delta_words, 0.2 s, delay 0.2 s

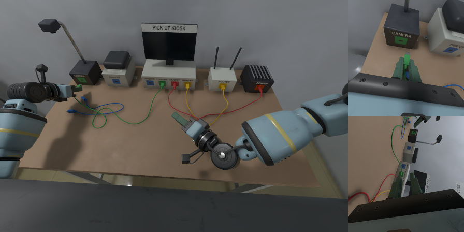R 12 415 282, -63 19 75, -40 -91 -12, 22. L -460 463 480, 10 64 76, 99 -1 -13, 15. Base. Head 3 55. Camera 517, 0 82 57, 100 0 0

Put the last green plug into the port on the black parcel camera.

R right 0 L left 19 down 9 away 23 tipnear 1 ccw 3 tipleft 1 close 15 B500500500
